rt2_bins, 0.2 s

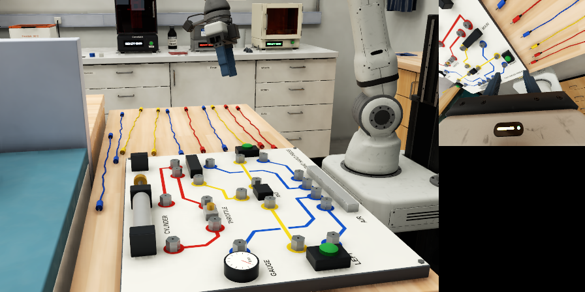R 460 -56 228, -16 28 -95, -50 -85 -17, 49. Base. Camera 701 1074 402, -18 -93 -31, -98 19 0

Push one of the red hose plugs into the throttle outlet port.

0 138 115 105 144 147 92 204 128 128 128
